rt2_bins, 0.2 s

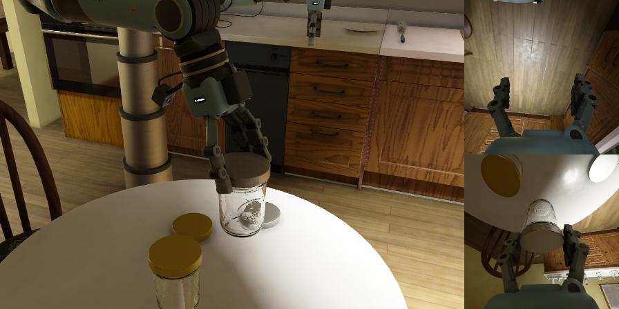R 458 -684 214, 34 -9 -94, 29 96 1, 76. L 501 241 187, 0 0 -100, 0 100 0, 104. Camera 560 -1206 527, -19 86 -47, 98 22 1

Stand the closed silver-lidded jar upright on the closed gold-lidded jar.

0 98 108 133 128 129 140 109 128 128 128 128 128 128 0
